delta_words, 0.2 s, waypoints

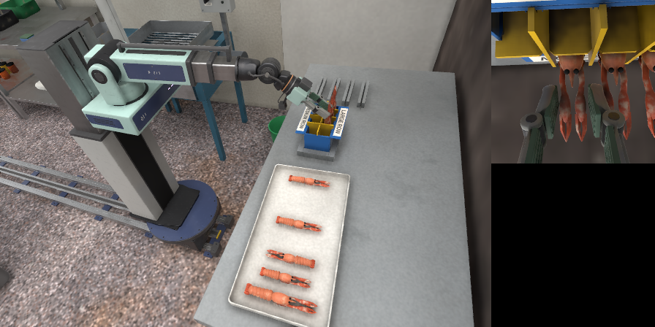R 173 646 803, 76 58 -30, 37 0 93, 30. Base. Camera 799, -11 73 67, 99 15 0

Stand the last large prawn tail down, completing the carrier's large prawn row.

R left 25 up 18 away 7 cw 1
